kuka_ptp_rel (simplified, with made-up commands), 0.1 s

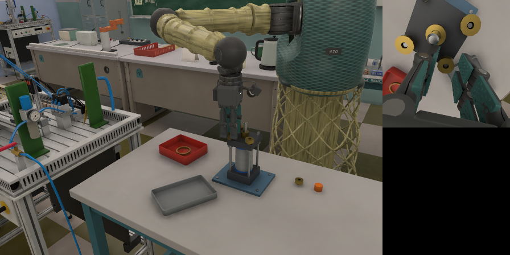R joints 98 61 80 104 -87 -86 142, 731 -366 186, -1 0 -100, 98 -18 -1, 31. Torso joints 672. Base. Camera 1600 -281 607, -88 -21 -43, -21 98 -5

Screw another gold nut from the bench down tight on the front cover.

PTP_REL {A1 0.43, A2 0.06, A3 -0.01, A4 -0.14, A5 0.24, A6 -0.33, A7 -7.51}
SET_torso({t1 -2.3})
